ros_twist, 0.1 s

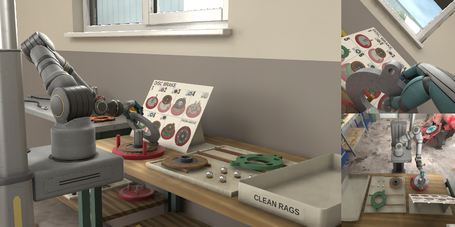R 479 259 148, 67 4 -74, 74 5 68, 13, tips 12 20 105, 19 47 104, 4 44 101. Base. Camera -529 -1175 460, 63 76 -17, 77 -64 0

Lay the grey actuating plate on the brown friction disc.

twist: {linear: {x: -0.085, y: -0.014, z: -0.041}, angular: {x: 0.00, y: 0.00, z: 0.00}}
gripper: {position: 0.018}
thumb: {thumb_x: -0.002, thumb_y: -0.057, thumb_z: -0.001}
index: {index_x: 0.011, index_y: 0.058, index_z: 0.002}
middle: {middle_x: -0.001, middle_y: 0.071, middle_z: 0.008}
cmd_vel: {linear: {x: 0.000, y: 0.000}, angular: {z: 0.00}}
